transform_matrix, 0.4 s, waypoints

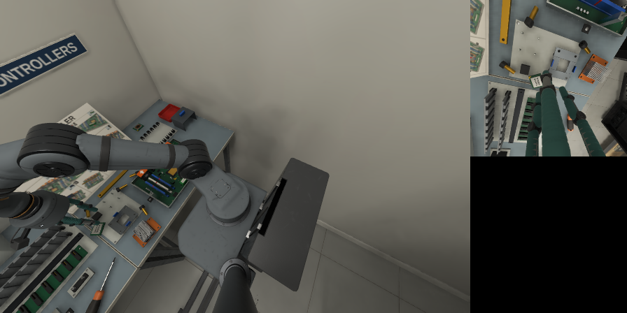R 509 294 112, -1 -3 -100, -50 -87 3, 50. Base. Camera -27 110 751, 25 -44 -86, -87 -49 0
matrix: 0.866 -0.500 -0.013 0.509 -0.500 -0.866 -0.025 0.294 0.001 0.029 -1.000 0.112; gripper: 0.050
base: 0.000 0.000 0.000

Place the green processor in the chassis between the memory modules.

matrix: 0.870 -0.493 -0.005 0.531 -0.493 -0.870 -0.021 0.338 0.006 0.021 -1.000 0.058
